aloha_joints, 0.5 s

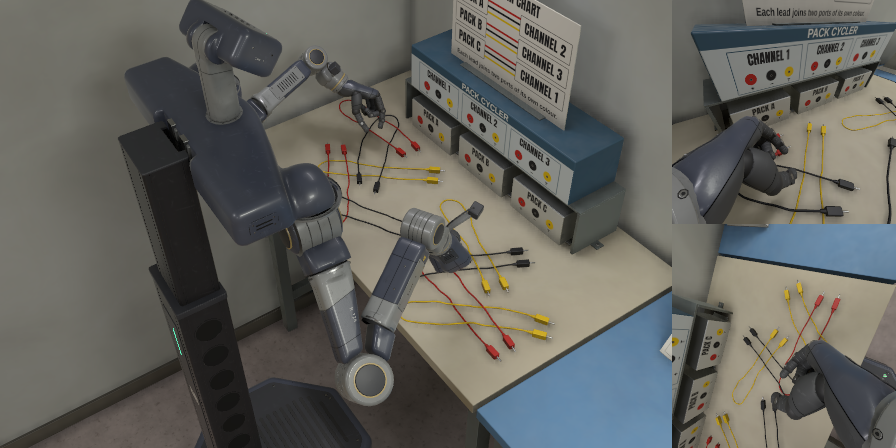R joints 92 47 -87 130 53 -82 133, 421 -211 1033, 52 73 -44, 19 -60 -78, 13, tips 15 27 124, 15 66 125, 6 44 75, -10 40 66, -22 39 60. L joints 60 47 -48 68 78 -78 -14, 544 316 962, -11 -58 -81, -98 18 0, 13, tips 15 -27 124, 15 -66 125, 6 -44 74, -10 -40 66, -22 -39 60. Torso joints 643. Base. Camera -359 -1185 2266, 33 65 -69, 86 -51 -6
[1.052, 0.813, -0.833, 1.187, 1.362, -1.369, -0.246, 0.14, 0.015, -0.027, 0.124, 0.015, -0.066, 0.125, 0.006, -0.044, 0.074, -0.010, -0.040, 0.066, -0.022, -0.039, 0.060, 1.606, 0.819, -1.526, 2.261, 0.918, -1.433, 2.317, 0.14, 0.015, 0.027, 0.124, 0.015, 0.066, 0.125, 0.006, 0.044, 0.075, -0.010, 0.040, 0.066, -0.022, 0.039, 0.060, 0.643, 0.000, 0.000, 0.000]

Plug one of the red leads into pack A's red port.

[1.062, 0.807, -0.833, 1.204, 1.360, -1.374, -0.243, 0.14, 0.015, -0.026, 0.124, 0.014, -0.067, 0.125, 0.006, -0.044, 0.075, -0.010, -0.040, 0.066, -0.021, -0.039, 0.060, 1.622, 0.817, -1.531, 2.273, 0.920, -1.435, 2.314, 0.14, 0.015, 0.026, 0.124, 0.014, 0.067, 0.125, 0.006, 0.044, 0.075, -0.010, 0.040, 0.066, -0.021, 0.039, 0.060, 0.643, 0.063, -0.002, 0.024]
